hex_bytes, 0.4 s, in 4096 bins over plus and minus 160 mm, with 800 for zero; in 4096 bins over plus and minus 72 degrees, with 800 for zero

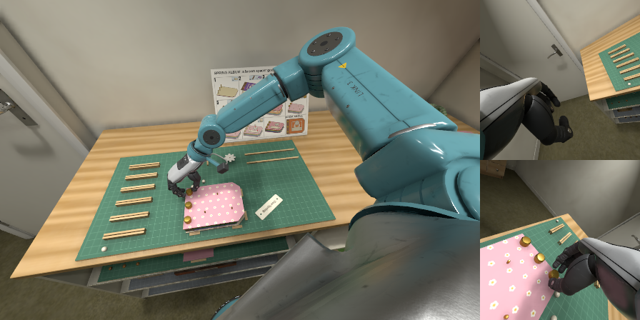R -163 459 297, 0 100 0, -95 0 -32, 21, tips 15 29 124, 24 64 125, 7 65 125. L -504 163 -102, 0 100 0, 60 0 -80, 13, tips 17 -27 107, 17 -67 108, 6 -44 74. Base. Head -37 47. Camera 518, 0 73 68, 100 0 0

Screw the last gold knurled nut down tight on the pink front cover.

7FB7FD7FD801800738C7C800800800800800800800800800800800800800800800DCD800800800800800800800800800800800800800800
